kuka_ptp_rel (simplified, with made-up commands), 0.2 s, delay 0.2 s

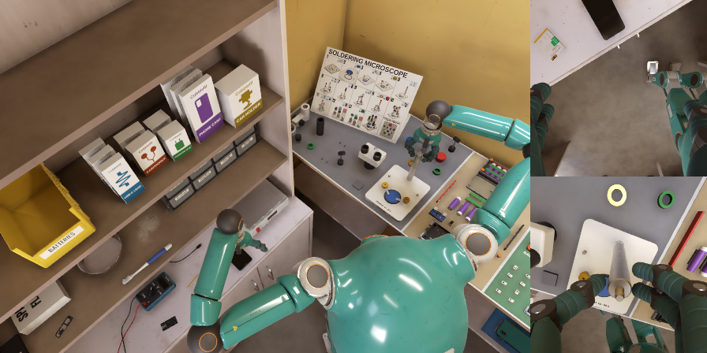R joints 134 84 -103 108 -67 84 -10, 462 -278 186, 0 0 -100, -55 -83 0, 25, tips 0 -21 145, 12 21 146, -12 21 146. L joints 124 138 -81 138 -63 104 -62, 224 421 205, 0 0 -100, 0 -100 0, 126, tips 0 75 145, 12 -74 147, -12 -74 147. Torso joints 431. Base. Camera -253 332 1350, 55 -3 -84, -19 -98 -9

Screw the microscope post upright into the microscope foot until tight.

R: PTP_REL {A1 -1.43, A2 0.24, A3 1.59, A4 0.10, A5 -0.02, A6 0.34, A7 -24.73}
R: GRIP(25.6)
L: PTP_REL {A1 -0.10, A2 0.00, A3 -0.20, A4 0.04, A5 -0.14, A6 -0.14, A7 -0.05}
